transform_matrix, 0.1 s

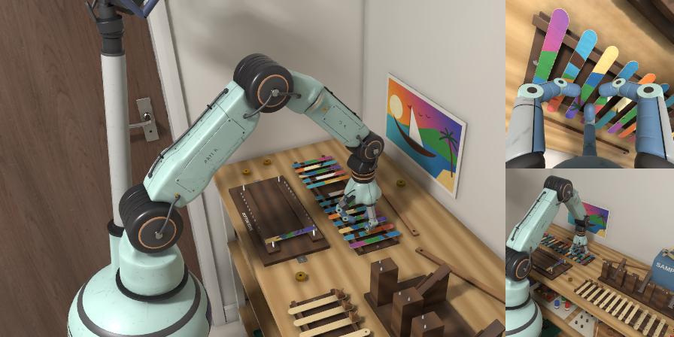R 505 74 799, -1 0 -100, -2 100 0, 30, tips 0 -23 133, 20 11 132, -20 11 133. Base. Camera -3 -901 1691, 19 82 -54, 95 -28 -10
matrix: -1.000 -0.022 -0.006 0.505 -0.022 1.000 0.001 0.074 0.006 0.002 -1.000 0.799; gripper: 0.030; thumb: 0.000 -0.023 0.133; index: 0.020 0.011 0.132; middle: -0.020 0.011 0.133
base: 0.000 0.000 0.000

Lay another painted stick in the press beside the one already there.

matrix: -1.000 -0.022 -0.005 0.506 -0.022 1.000 0.002 0.074 0.005 0.002 -1.000 0.793; thumb: 0.000 -0.023 0.132; index: 0.021 0.012 0.133; middle: -0.020 0.012 0.133
